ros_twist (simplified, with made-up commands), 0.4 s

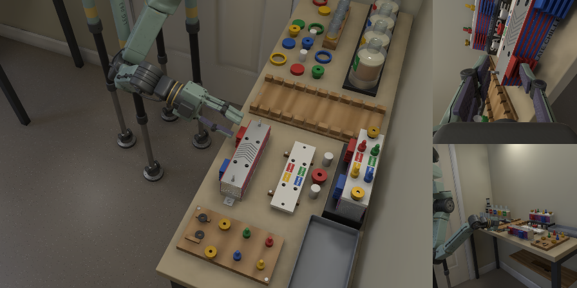R 655 -162 82, 84 43 -32, -14 -40 -91, 45. Base. Camera 1169 -644 889, -48 40 -78, 65 76 -1

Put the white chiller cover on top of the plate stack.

twist: {linear: {x: 0.045, y: -0.008, z: 0.043}, angular: {x: -1.30, y: 0.01, z: 0.57}}
gripper: {position: 0.066}
cmd_vel: {linear: {x: 0.000, y: 0.000}, angular: {z: 0.000}}
